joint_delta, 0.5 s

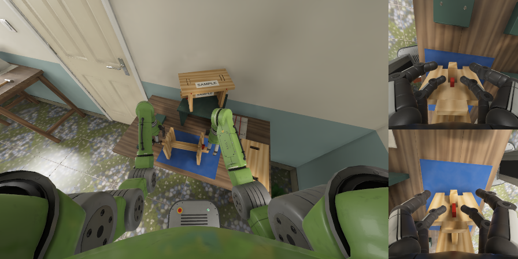R joints -12 -31 80 56 134 133 -24, 444 -109 160, 1 5 -100, -98 20 0, 86, tips 18 -51 147, 18 51 146, -18 23 147, -18 -23 146. L joints 3 13 12 90 70 -157 -126, 512 211 133, -2 -4 -100, 98 -21 -1, 56, tips 18 36 136, 18 -36 136, -18 -23 146, -18 23 146. Torso joints 783. Base. Camera 104 -1 837, 55 -1 -83, -1 -100 0

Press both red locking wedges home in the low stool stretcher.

R463540445495524463560501t500500500i500500500m500500500r500500500 L474494470513451564473501t500499500i500500500m500500500r500499500 B500500500
